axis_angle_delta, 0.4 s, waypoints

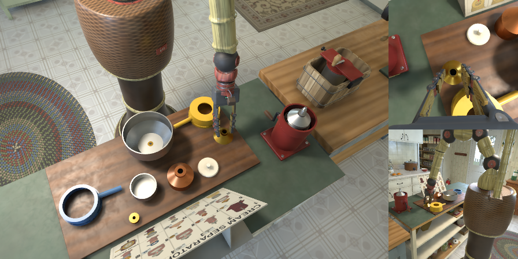R 611 -85 58, 31 -26 -92, -63 -78 1, 44. Base. Camera 847 -585 907, -32 42 -85, 76 64 3

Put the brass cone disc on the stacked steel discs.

position: 0.0 0.0 0.1; gripper: 0.0
base: 0.0 0.0 0.0
